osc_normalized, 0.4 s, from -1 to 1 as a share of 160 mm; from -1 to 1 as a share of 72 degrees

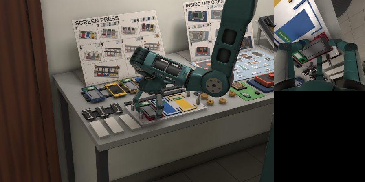R 361 -57 888, -4 3 -100, 15 99 3, 63, tips 0 -41 152, 33 19 152, -35 20 152. Base. Camera -89 1045 1596, 38 -80 -46, -90 -43 1

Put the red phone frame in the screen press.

[0.000, 0.000, 0.000, 0.000, 0.000, 0.000, 0.09, 0.000, -0.083, 0.012, 0.075, 0.048, 0.014, -0.076, 0.069, 0.019, 0.000, 0.000, 0.000]
